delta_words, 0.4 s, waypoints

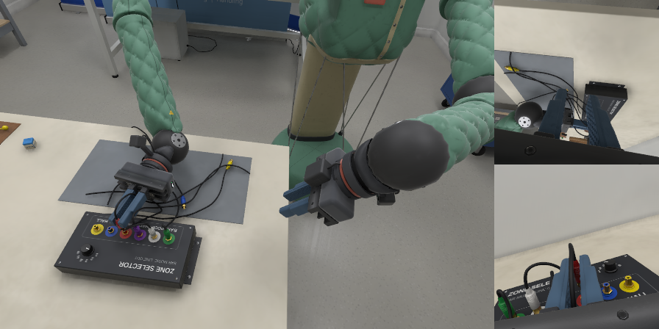R -219 473 259, -28 0 -96, -96 0 28, 9. L 99 407 265, -55 82 17, -29 0 -96, 26. Camera 556, 4 75 65, 100 -5 0

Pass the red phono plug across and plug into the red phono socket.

R down 13 tipaway 0 close 9 L right 0
